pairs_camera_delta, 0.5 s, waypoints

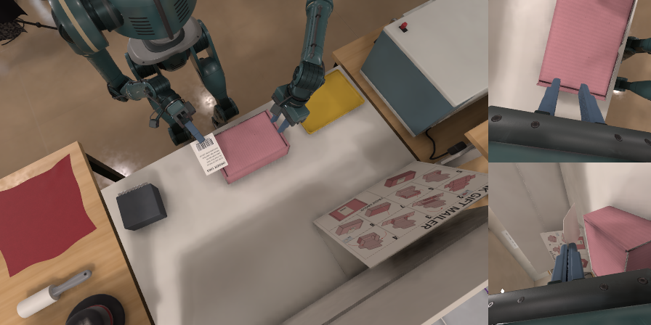R -134 -73 881, 64 77 -2, -6 7 100, 0. L 106 -120 893, -26 45 85, -50 -82 28, 30. Base. Camera 1826, -4 -31 -95

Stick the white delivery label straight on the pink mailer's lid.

R: position x=+102 y=-40 z=+17 rotation rx=+0.0 ry=+0.0 rz=-0.2 grip=-1 | L: position x=-1 y=+0 z=+0 | base forward=+0 left=+0 turn_left=+0.1
